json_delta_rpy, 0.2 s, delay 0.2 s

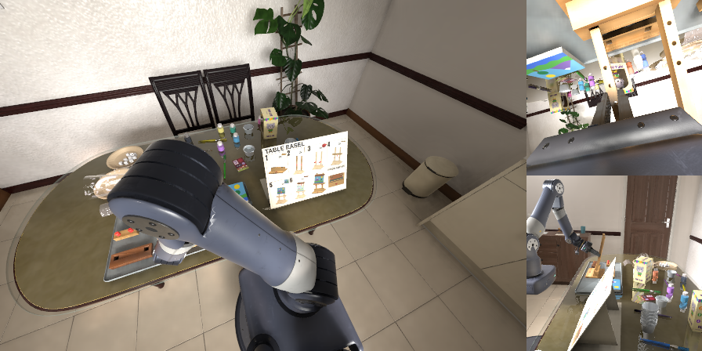R 411 329 175, 86 3 -50, -3 100 0, 15. Base. Camera 13 133 769, 60 -19 -78, -29 -96 0

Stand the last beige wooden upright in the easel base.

{"arm": {"position": {"x": -3.2, "y": 0.3, "z": -14.2}, "grip": 0.00}}
